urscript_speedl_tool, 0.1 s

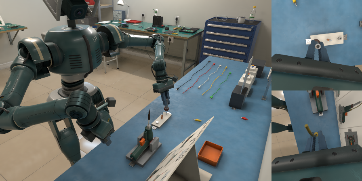R -102 485 541, 25 91 33, 81 -1 -59, 11. L 170 588 961, 21 94 -28, -81 1 -58, 12. Base. Camera 1477, 0 47 88, 100 0 0

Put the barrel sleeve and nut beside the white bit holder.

speedl(in_tool([0.000, 0.000, 0.000, 0.00, 0.00, 0.00]), a=5) # right
rq_move(255) # right
speedl(in_tool([-0.011, 0.007, 0.051, 0.00, 0.00, 0.00]), a=5) # left
rq_move(255) # left
set_base([0.000, 0.000, 0.00])
